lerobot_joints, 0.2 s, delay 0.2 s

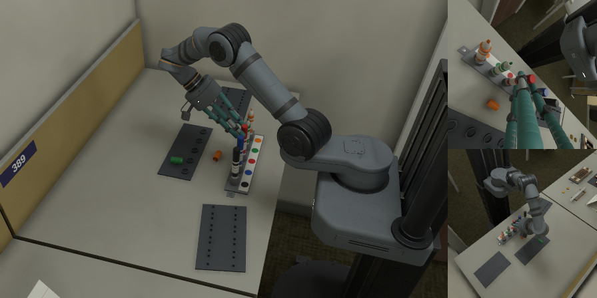R joints -8 32 51 79 -54 114 33, 410 -160 875, -72 2 -70, -70 -2 72, 29. Torso joints 672. Base. Camera 223 851 1705, 17 -73 -66, -97 -26 3
{"j1.pos": -7.6, "j2.pos": 32.1, "j3.pos": 50.8, "j4.pos": 79.1, "j5.pos": -54.1, "j6.pos": 114.2, "j7.pos": 32.9, "grip.pos": 23, "t1.pos": 672.2, "forward.pos": 0.0, "left.pos": 0.0, "turn_left.pos": 0.0}

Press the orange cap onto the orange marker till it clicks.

{"j1.pos": -7.5, "j2.pos": 32.1, "j3.pos": 50.2, "j4.pos": 79.2, "j5.pos": -54.0, "j6.pos": 114.4, "j7.pos": 32.5, "grip.pos": 28, "t1.pos": 672.7, "forward.pos": 0.0, "left.pos": 0.0, "turn_left.pos": 0.0}
